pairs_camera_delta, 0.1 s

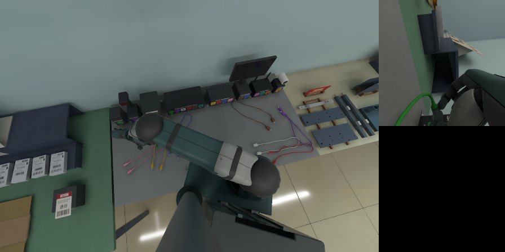R -436 22 905, -38 -34 86, -92 7 -38, 1, tips 19 33 108, 19 52 109, 7 45 62. Base. Head 15 69. Camera 903, 0 -36 -93

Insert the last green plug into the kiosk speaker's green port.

position x=-7 y=-8 z=+15 rotation rx=+0.0 ry=-0.3 rz=+0.6 grip=-1 thumb thumb_x=+1 thumb_y=+11 thumb_z=-7 index index_x=+3 index_y=-15 index_z=-10 middle middle_x=+0 middle_y=+0 middle_z=+1 | base forward=+0 left=+0 turn_left=+0.0 | head pan=-0.2 tilt=+0.0
